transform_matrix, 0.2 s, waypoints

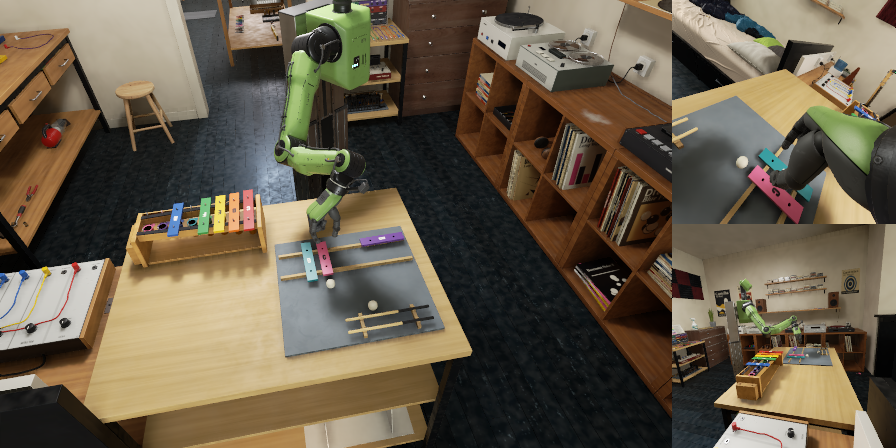R 467 -506 161, 14 -3 -99, -32 -95 -2, 23, tips 15 20 124, 15 73 125, 6 43 75, -10 40 66. Base. Camera 1104 -1060 981, -54 50 -68, 70 71 -3
matrix: 0.936 -0.324 0.140 0.467 -0.323 -0.946 -0.032 -0.506 0.143 -0.015 -0.990 0.161; gripper: 0.023; thumb: 0.015 0.020 0.124; index: 0.015 0.073 0.125; middle: 0.006 0.043 0.075; ring: -0.010 0.040 0.066
base: 0.000 0.000 0.000

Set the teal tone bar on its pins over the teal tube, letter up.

matrix: 0.903 -0.422 0.079 0.444 -0.421 -0.907 -0.025 -0.518 0.082 -0.010 -0.997 0.117; middle: 0.006 0.043 0.074; ring: -0.010 0.040 0.067
